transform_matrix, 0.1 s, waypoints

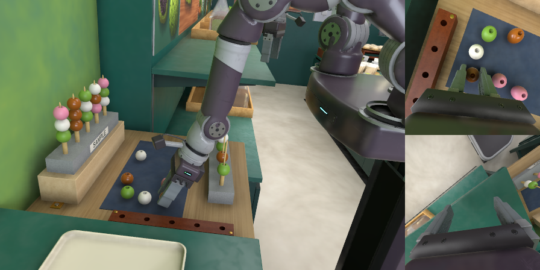R 219 -404 259, 0 0 -100, 43 90 0, 94. L 493 128 -8, 43 8 -90, 17 -98 0, 31. Base. Camera 393 740 450, 3 -91 -42, -99 -8 9
right matrix: -0.902 0.433 0.003 0.219 0.433 0.902 0.001 -0.404 -0.003 0.002 -1.000 0.259; gripper: 0.094
left matrix: 0.884 0.173 0.433 0.493 0.154 -0.985 0.078 0.128 0.440 -0.002 -0.898 -0.008; gripper: 0.031
base: 0.000 0.000 0.000

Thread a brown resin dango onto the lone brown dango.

right matrix: -0.902 0.433 0.004 0.218 0.433 0.902 0.001 -0.404 -0.004 0.003 -1.000 0.259
left matrix: 0.882 0.172 0.438 0.479 0.156 -0.985 0.075 0.115 0.444 0.002 -0.896 0.071; gripper: 0.002
